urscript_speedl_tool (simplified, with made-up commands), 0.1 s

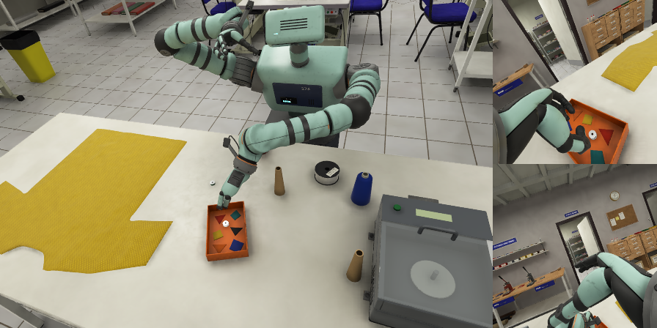R -52 323 775, 52 27 -81, -77 -26 -58, 81, tips 13 -10 103, 18 89 104, 3 90 105. L -137 656 560, -33 94 9, 37 4 93, 15, tips 14 -20 90, 14 -59 91, 5 -37 62. Camera 1563, -8 68 73, 99 11 0

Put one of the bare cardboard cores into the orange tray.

right: speedl(in_tool([0.000, 0.000, 0.000, 0.00, 0.00, 0.00]), a=5)
right: rq_move(0)
right: set_thumb([0.000, 0.000, 0.000])
right: set_index([0.000, 0.000, 0.000])
right: set_middle([0.000, 0.000, 0.000])
left: speedl(in_tool([-0.090, 0.176, -0.114, 0.13, -0.07, 0.06]), a=5)
left: rq_move(220)
left: set_thumb([0.004, -0.043, -0.011])
left: set_index([0.012, 0.051, -0.010])
left: set_middle([0.000, 0.000, -0.021])
